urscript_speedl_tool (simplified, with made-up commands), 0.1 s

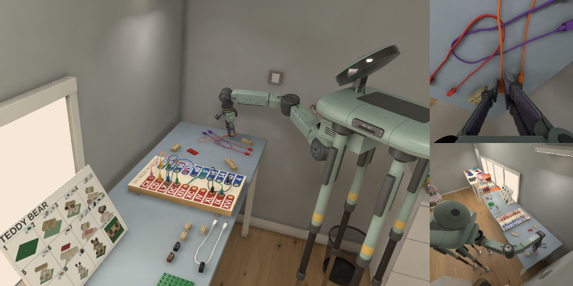R 169 916 1887, 23 97 8, -30 0 95, 11. Base. Camera 1749, 3 47 88, 100 -7 0

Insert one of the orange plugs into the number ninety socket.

speedl(in_tool([-0.046, -0.002, -0.218, 0.01, 0.45, 0.15]), a=5)
rq_move(255)
set_base([0.000, 0.000, 0.00])
